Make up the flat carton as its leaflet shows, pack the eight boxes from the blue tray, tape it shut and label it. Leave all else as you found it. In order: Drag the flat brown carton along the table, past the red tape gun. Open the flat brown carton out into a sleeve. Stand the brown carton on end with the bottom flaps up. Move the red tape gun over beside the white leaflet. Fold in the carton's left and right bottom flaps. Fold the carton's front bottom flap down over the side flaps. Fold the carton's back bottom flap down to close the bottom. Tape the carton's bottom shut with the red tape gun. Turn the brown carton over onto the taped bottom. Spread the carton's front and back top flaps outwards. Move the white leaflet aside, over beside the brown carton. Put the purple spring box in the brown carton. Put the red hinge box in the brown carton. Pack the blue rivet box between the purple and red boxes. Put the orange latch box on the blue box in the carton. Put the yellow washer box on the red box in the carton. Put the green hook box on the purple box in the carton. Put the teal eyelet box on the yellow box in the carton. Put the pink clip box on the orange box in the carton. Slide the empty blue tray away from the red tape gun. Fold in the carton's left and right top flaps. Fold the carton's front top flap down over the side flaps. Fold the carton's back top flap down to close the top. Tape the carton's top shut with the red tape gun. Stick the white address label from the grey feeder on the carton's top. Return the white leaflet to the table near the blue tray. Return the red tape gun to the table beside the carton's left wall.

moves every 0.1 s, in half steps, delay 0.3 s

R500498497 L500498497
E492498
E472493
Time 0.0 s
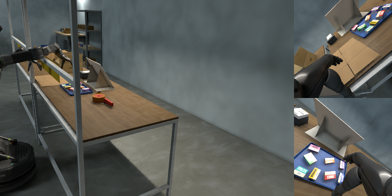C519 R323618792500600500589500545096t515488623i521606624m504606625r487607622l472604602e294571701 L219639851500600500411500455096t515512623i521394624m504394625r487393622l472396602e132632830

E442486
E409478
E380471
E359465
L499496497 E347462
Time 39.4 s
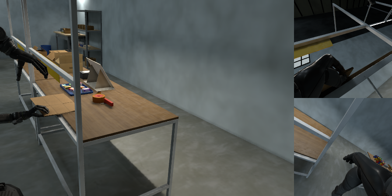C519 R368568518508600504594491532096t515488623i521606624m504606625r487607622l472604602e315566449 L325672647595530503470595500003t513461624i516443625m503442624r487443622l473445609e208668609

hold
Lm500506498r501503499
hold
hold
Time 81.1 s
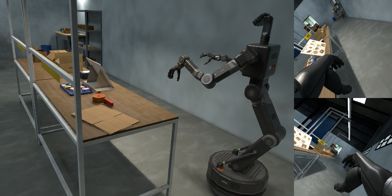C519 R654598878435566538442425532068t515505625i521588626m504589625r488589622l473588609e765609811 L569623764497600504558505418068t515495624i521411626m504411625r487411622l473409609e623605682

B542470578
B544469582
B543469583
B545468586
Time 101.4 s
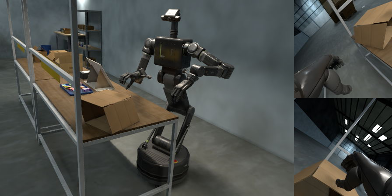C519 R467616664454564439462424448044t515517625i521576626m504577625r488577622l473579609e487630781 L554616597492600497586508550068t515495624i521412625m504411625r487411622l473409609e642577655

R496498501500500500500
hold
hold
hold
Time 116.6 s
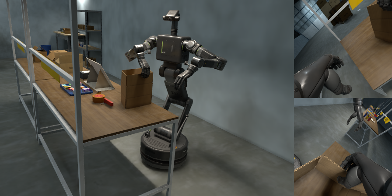C519 R501609717491599512560515421025t515527625i521567625m504567625r487567622l472569609e469581800 L566614657492600496587509548068t515495624i521412625m504411625r487411622l473409609e650576718

R500426503499500498500
R498426504
R498442504
R501470504
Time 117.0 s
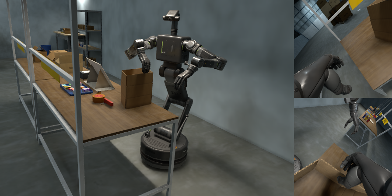C519 R501597717491599511560514421025t515527625i521567625m504567625r487567622l472569609e468576798 L566614657492600496587509548068t515495624i521412625m504411625r487411622l473409609e650576718

R500490503
hold
hold
hold
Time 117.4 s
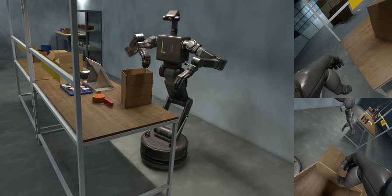C519 R501588717492599511560514421025t515527625i521567625m504567625r487567622l472569609e468570796 L566614657492600496587509548068t515495624i521412625m504411625r487411622l473409609e650576718

hold
R500500503
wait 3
R498498504
Lt500505500i500493499m500498500r500499500
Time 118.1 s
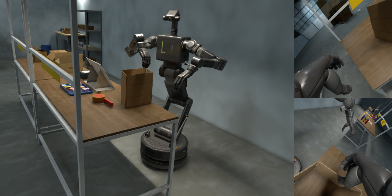C519 R501588717492599511560514421025t515527625i521567625m504567625r487567622l472569609e468570796 L566614657492600496587509548068t515495624i521412625m504411625r487411622l473409609e650576718

Lt499519497i500479494m500486497r500492499l499497499
Lt499530492i500467487m500473492r500482496l498487494
Lt502532485i500468484m500465485r500470490l498478488
Lt502524484i500478487m500475488r500470487l498474481
Lt500513489m500487492l498478480
Lt499505495m500493496r500489493
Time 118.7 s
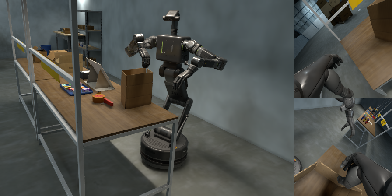C519 R501588717492599511560514421025t515527625i521567625m504567625r487567622l472569609e468570796 L566614657492600496587509548096t514512622i521392620m504398622r487403621l472405607e650576718

Lt499501498r500494495l499493492
Ri500501500
Rt500493501i500510500m500504500r500501500 Lt500501499l499497497
Rt499472501i500531498m500521500r500512501l500505500
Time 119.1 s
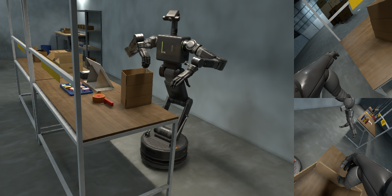C519 R501588717492599511560514421025t515527625i521567625m504567625r487567622l472569609e468570796 L566614657492600496587509548096t515536607i521370607m504372610r487373608l470379588e650576718

Rt499454494i500548490m500539496r500528499l498521498
Rt501451486i500549483m500551487r500547491l496535492
Rt499463481m501543483r500550483l496543481
Rt500480485i500516489l499531481
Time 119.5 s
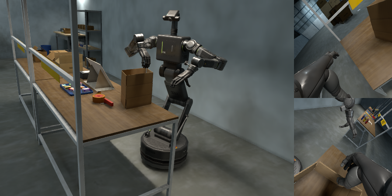C519 R501588717492599511560514421043t514518626i521579626m504573626r487570622l472570609e468570796 L566614657492600496587509548096t515536606i521370607m504370609r487370604l469375584e651576718

Rt501492492l502517486
Rr500506496l502507493
Rt501499499l501505494 B501500500
R500498503l500504495 B508499500
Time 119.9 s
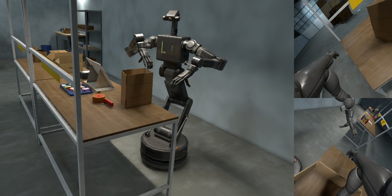C519 R501588717492599511560514421096t514466609i521627609m504627610r487625609l468616594e468570796 L566614657492600496587509548096t515536606i521370607m504370609r487370604l469375583e651576718

B520499500
B534498500
B543498500
B545497499
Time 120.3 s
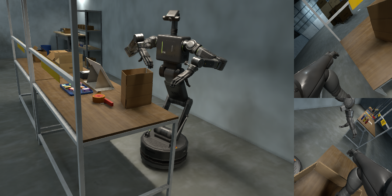C519 R501588717492599511560514421096t515464606i521630607m504630608r487631605l470623586e467570796 L565613656492600496587509548096t515536606i521370607m504370609r487370604l469375583e650576717

B541497499
B532498500
B518499500
hold
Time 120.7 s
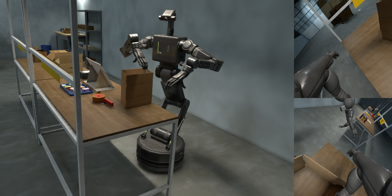C519 R488588704492599511560514421096t515464606i521630607m504630608r487631605l470624585e456570784 L553614644492600496587509548096t515536606i521370607m504370609r487370604l469375583e638576705

hold
hold
hold
hold
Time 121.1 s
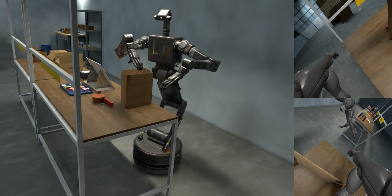C519 R481588698492599511560514421096t515464606i521630607m504630608r487631605l470624585e449570778 L546614637492600496587509548096t515536606i521370607m504370609r487370604l469375583e633575699

hold
hold
hold
hold
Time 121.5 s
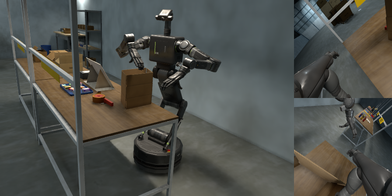C519 R482588699492599511560514421096t515464606i521630607m504630608r487631605l470624585e450570778 L547613638492600496587509548096t515536606i521370607m504370609r487370604l469375583e632576699

hold
hold
R479498510498514501500t500504505i500495505m500495505r500493505l502495506 Lt500495505i500506505m500507505r500505505l502504505
R460498519497530500500 Lt500489509i500511509m500512509r500511509l503509510
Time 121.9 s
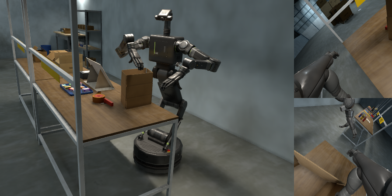C519 R482588699492599511560514421096t515464606i521630607m504630608r487631605l470624585e449570778 L547614638492600496587509548096t515536606i521370607m504370609r487370604l469375583e632576699

R446498526497538500500t500504504m500495504r500494505 Lt500488509i500512510m500513510r500511509l503509510
R446496526497538500500t500504503i500495504m500495503r500496503 Lt500490507i500512509m500512509r500512509l501511510
R450496525497538503500 Lt500494504i500513508m500512508r500511508l500511509
R452498524497538503500t500503502 Lt500496502i500514507m500512506r500512507l500511508
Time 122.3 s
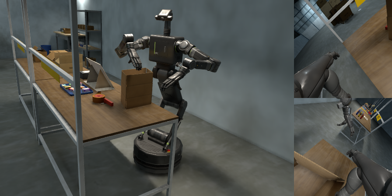C519 R479588700492599511552513416096t515467610i521626610m504627612r487626609l471620589e447571780 L547614638492600496587509548096t515532611i521375611m504375613r487374609l471379588e632576699

R450500522497538503500t500501500 Lt500497501i500513505m500513503r500513504l500510506
R447498522497538500500t500499499 Lt500496502i500511503m500512501r500513502l501510506
R447498525497538500500t500501500i500499501 Lt500493504i500507501m500511500r500511501
R447496525496538501500t500506504i500496502m500498501 Lt500492504i500509500m500513500r500512500l500504502
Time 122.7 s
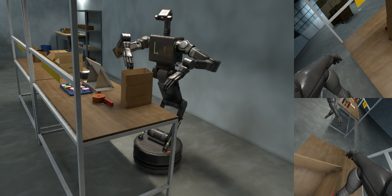C519 R468588704495599511528512405096t515471613i521621614m504622615r487622611l471619591e441573787 L547614638492600496587509548096t515521618i521391622m504391624r487389620l472392600e632576699

R449498526497538503500t500511506i499493503m500496501 Lt500490504i500512500m500513500r500512500l500505502
R449498523498538501500t500498499i500501499m499500500 Lt500489502i500513500m500512500r500512500l500508503
R449498523498538501500t500497498i500502499m500501500 Lt500491501i500512500m500505500r500506500l500507503
R449496523497538503500t500494497i500505498m500503500 Lt500490500i500506500m500505500r500505500l500511502
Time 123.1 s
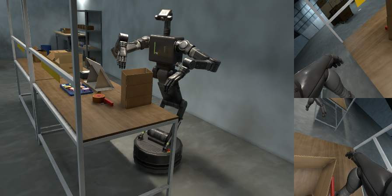C519 R458588708497600509502509400096t515472614i521620615m504622615r487622612l471619591e437574794 L547614638492600496587509548095t515514622i521404625m504406625r487405622l473402606e632576699

R447498525497538503500 Lt500488500i500504500r500504500l500508501
R450498525497538500500 Lt500487500i500501500l500505500
R450498525497538500500 Lt500496500i500502500l500501500
R452498524497538503500 Lt501487500i500507500m500504500
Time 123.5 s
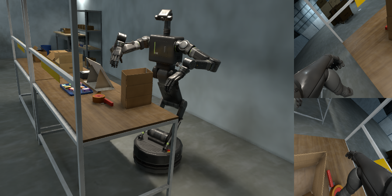C519 R447588713498600508475508404096t515473614i521620615m504621616r487622612l471619591e434575799 L547614638492600496587509548069t515502624i521419625m504417625r487416622l473412609e632576699

R449498523497538503500 Lt500496500i500500501m500501500
R449498523498538501500 Lt500491500i500503500m500502500
R447498525497538500500e491490514 Lt499501500i500496500m500498500
R449500523497538503500
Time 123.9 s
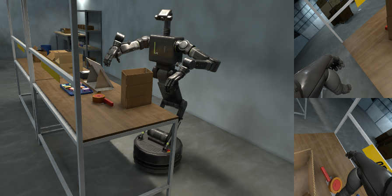C519 R437588717500600506450505414096t515472614i521621614m504622616r487622612l471619591e432575803 L547614638492600496587509548055t515491624i521422625m504420625r487419622l473417609e632576699

R447504525497538503500 Li500497500
R450514525497538503500 Lt500501500
R450532525497538500500
R452554524497536500500
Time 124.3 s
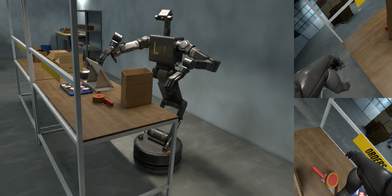C519 R427588721500600505429504430096t515472614i521621614m504622616r487622612l471619591e430574806 L547614638492600496587509548050t515486624i521421625m504420625r487419622l473417609e632576699

R455578521498532501500
R459596520497530503500
R466602516497526503500
R471604515498522501500
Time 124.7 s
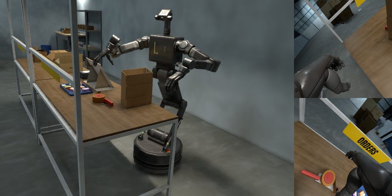C519 R417594725501600502413502451096t515472614i521621614m504622616r487622612l471619591e430577809 L547614638492600496587509548052t515487624i521420625m504420625r487419622l473417609e632576699

R475606514498518501500e513538515
R475608514498518501500
R476608513498516501500
R482610510497514500500
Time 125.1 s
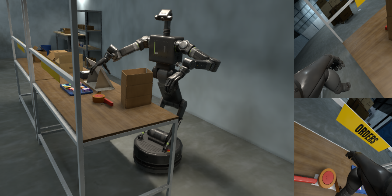C519 R409614728500600501405501468096t515472614i521621614m504622616r487622612l471619591e432586813 L547614638492600496587509548052t515487624i521420625m504420625r487419622l473417609e632576699

R490608506
R497602505500504500500
R501566504
hold
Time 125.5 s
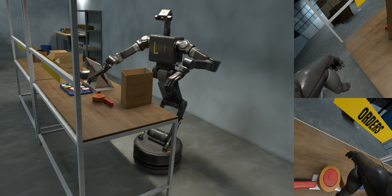C519 R405637730500600500402500479096t515472614i521621614m504622616r487622612l471619591e436594815 L547614638492600496587509548052t515487624i521420625m504420625r487419622l473417609e632576699

R498498501
hold
hold
hold
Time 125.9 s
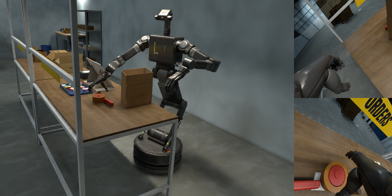C519 R405651730500600501402500481096t515472614i521621614m504622616r487622612l471619591e440600814 L547614638492600496587509548052t515487624i521420625m504420625r487419622l473417609e632576699

hold
R498498501
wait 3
R501522502e502502499
R501548502498498501500e507510499
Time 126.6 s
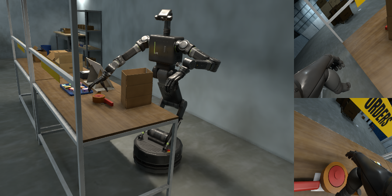C519 R404651730500600500402500481096t515472614i521621614m504622616r487622612l471619591e440599814 L547614638492600496587509548052t515487624i521420625m504420625r487419622l473417609e632576699

R500558503
R500550503500498500500
R500544503
R501540502
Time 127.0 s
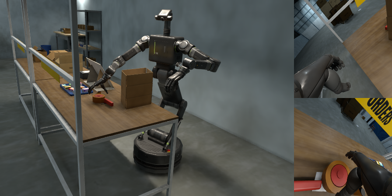C519 R404657730500600500402500480096t515472614i521621614m504622616r487622612l471619591e440600814 L547614638492600496587509548052t515487624i521420625m504420625r487419622l473417609e632576699

R500524503
hold
R500500503
hold
